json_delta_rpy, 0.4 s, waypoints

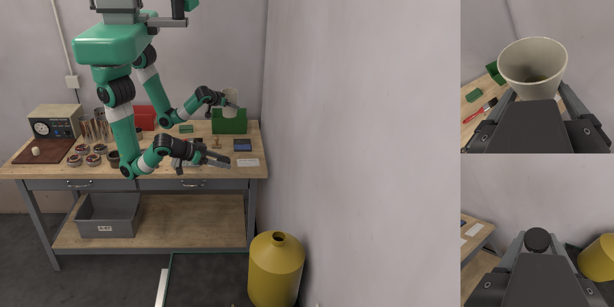R 364 -243 326, 84 27 -47, 31 -95 0, 51. L 390 277 316, 50 69 -53, 81 -59 0, 75. Base. Camera 370 -1235 1002, 1 84 -54, 100 -1 1

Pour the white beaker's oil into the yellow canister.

{"right": {"position": {"x": 0.1, "y": 0.0, "z": 0.2}, "rotation": {"roll": 0.0, "pitch": 0.0, "yaw": 0.1}, "grip": 0.52}, "left": {"position": {"x": 33.2, "y": -91.4, "z": 16.6}, "rotation": {"roll": -0.1, "pitch": -0.1, "yaw": -8.7}, "grip": 0.86}, "base": {"forward": 0.1, "left": -0.1, "turn_left": 0.0}}
